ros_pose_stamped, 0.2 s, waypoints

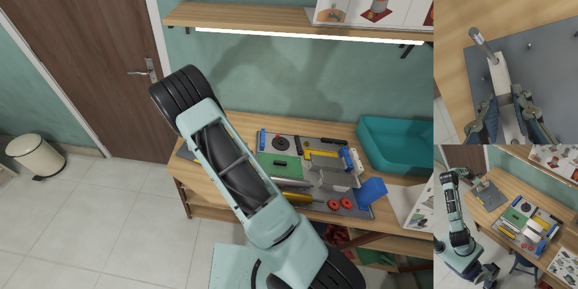R 590 341 61, 41 -11 -90, -28 -96 -1, 20. Base. Camera -4 146 737, 63 9 -77, 14 -99 0
pose: {position: {x: 0.5905, y: 0.3406, z: 0.0612}, orientation: {x: 0.966, y: -0.138, z: 0.217, w: 0.027}}
gripper: {position: 0.0196}
base: {forward: 0.0000, left: 0.0000, turn_left: 0.000}

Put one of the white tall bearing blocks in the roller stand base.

pose: {position: {x: 0.5905, y: 0.3405, z: 0.0606}, orientation: {x: 0.967, y: -0.133, z: 0.215, w: 0.031}}
gripper: {position: 0.0298}
base: {forward: -0.0001, left: 0.0001, turn_left: 0.000}
